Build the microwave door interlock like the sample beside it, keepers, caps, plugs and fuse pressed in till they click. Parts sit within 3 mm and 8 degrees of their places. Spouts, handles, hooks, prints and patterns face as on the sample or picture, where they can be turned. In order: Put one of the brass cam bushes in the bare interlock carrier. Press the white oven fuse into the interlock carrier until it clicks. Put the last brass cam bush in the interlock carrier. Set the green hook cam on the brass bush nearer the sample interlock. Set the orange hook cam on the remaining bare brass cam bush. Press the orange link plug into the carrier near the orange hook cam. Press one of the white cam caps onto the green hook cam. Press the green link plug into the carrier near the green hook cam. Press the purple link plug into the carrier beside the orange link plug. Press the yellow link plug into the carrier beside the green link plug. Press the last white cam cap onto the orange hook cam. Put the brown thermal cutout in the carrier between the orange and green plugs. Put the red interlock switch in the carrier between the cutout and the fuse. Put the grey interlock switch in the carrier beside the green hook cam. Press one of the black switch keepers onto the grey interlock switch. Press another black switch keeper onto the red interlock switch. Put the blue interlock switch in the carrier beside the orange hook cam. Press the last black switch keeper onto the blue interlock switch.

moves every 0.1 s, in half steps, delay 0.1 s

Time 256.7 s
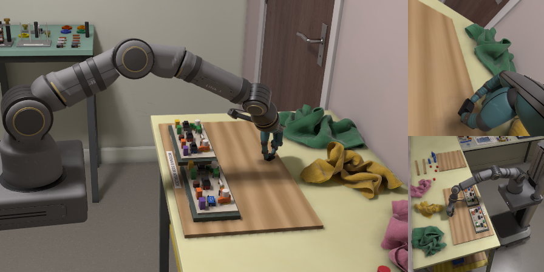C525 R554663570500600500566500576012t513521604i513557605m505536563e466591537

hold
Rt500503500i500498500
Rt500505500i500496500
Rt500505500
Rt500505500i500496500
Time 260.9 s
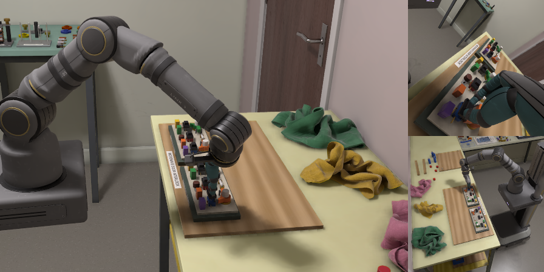C525 R513654504500600500487500599003t512528604i513550605m505538553e456572507

hold
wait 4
Rt502510497i501492498
hold
R500502500
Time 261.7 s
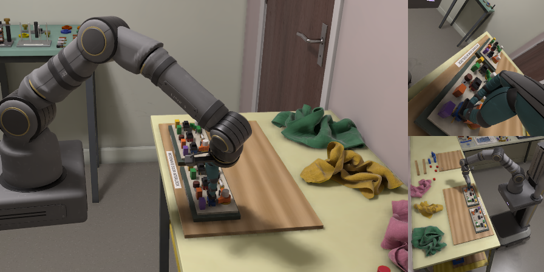C525 R513654504500600500487500599003t513529604i513551605m505538553e456572507

R500504500500502502500
R500508500
R502508500
R502508500
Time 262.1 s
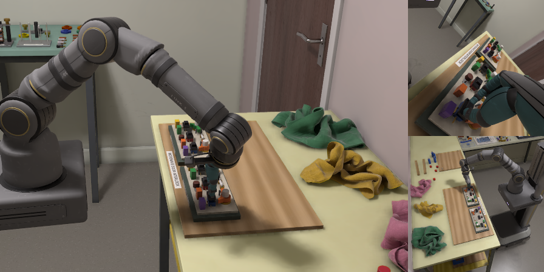C525 R513655504499600500488500599003t513529604i513551605m505538553e457573507

R500506500
hold
hold
hold
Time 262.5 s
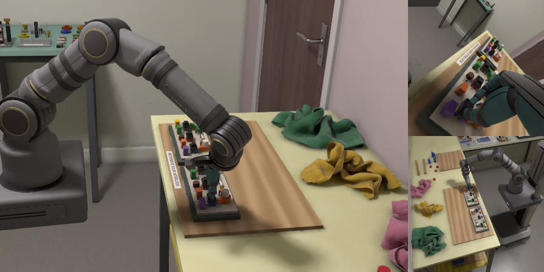C525 R513656504499600500488500599003t513529604i513551605m505538553e457573507

Rt501512496i502487496
R500502500t503521491i504479490m500500501
R500504500t504528486i506472485
R500508500t504529486m501500500
R500512500t504529485m500500499
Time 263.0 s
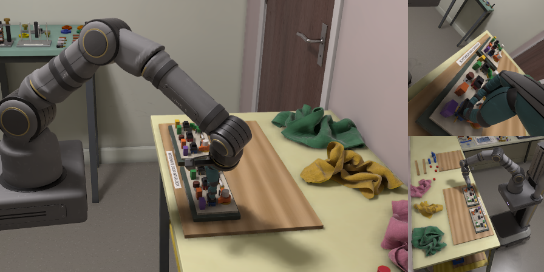C525 R513656504499600500488500599001t513529604i513549605m505538554e457573507

R500516500i506473485
R500518500
R500522500500502500500
R500524500
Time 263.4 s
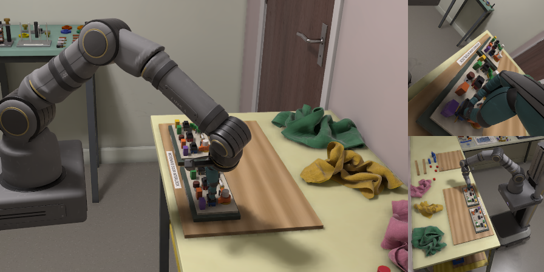C525 R513656504500600500488500599001t513530604i513549605m505538553e457573507

R500528500
hold
hold
R502522500
R502516500
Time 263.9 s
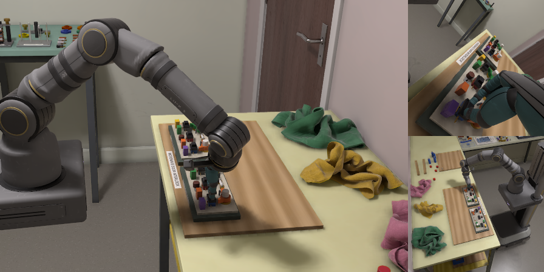C525 R513656504500600500489500599001t513529604i513549604m505538553e457573507

R502510500
R500504500
hold
R500504500
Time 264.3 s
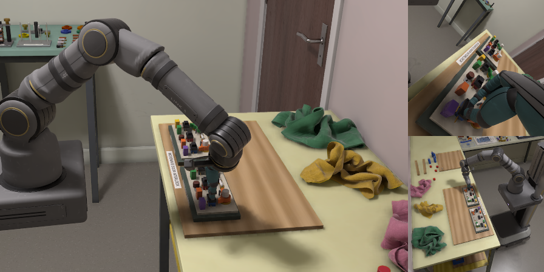C525 R513656504500600500489500599001t513529604i513549604m505538553e457573507

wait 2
Rt502516494i503485494
Rt499500500i500499500
Rt500499500i500501500
Rt500499500i499502500
